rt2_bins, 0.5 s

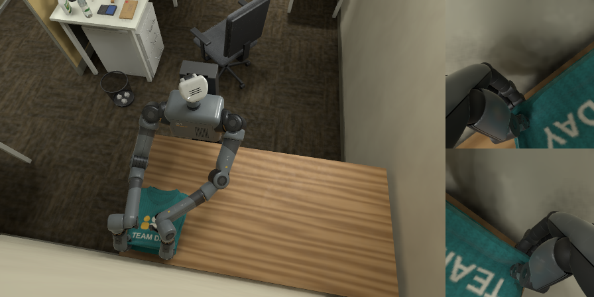R 714 -243 88, -18 0 -98, 98 0 -18, 3, tips 17 40 122, 25 59 125, 6 60 125, -13 52 121. L 714 -34 88, -17 0 -99, -98 2 17, 3, tips 16 -40 122, 25 -60 125, 6 -59 125, -13 -51 121. Base. Camera 757 265 1557, -41 -7 -91, -16 99 0

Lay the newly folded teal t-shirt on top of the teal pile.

0 136 128 125 128 139 128 255 128 128 128 128 128 128 128 128 128 128 128 128 137 128 124 129 138 128 255 128 128 128 128 128 128 128 128 128 128 128 128 128 128 128
